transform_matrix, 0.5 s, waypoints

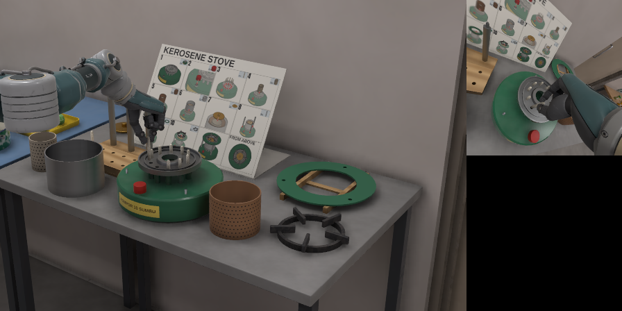R 455 -409 171, 5 -1 -100, 93 -36 5, 0, tips 16 37 124, 17 55 126, 7 44 66, -10 42 59, -21 41 53. Base. Camera -745 -1508 840, 75 53 -40, 58 -81 1
matrix: 0.359 0.932 0.053 0.455 0.933 -0.359 -0.013 -0.409 0.007 0.054 -0.999 0.171; gripper: 0.000; thumb: 0.016 0.037 0.124; index: 0.017 0.055 0.126; middle: 0.007 0.044 0.066; ring: -0.010 0.042 0.059; little: -0.021 0.041 0.053
base: 0.000 0.000 0.000

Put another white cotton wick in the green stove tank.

matrix: 0.358 0.933 0.021 0.458 0.933 -0.357 -0.036 -0.411 -0.026 0.033 -0.999 0.168; thumb: 0.017 0.042 0.123; index: 0.017 0.049 0.124; ring: -0.010 0.042 0.058
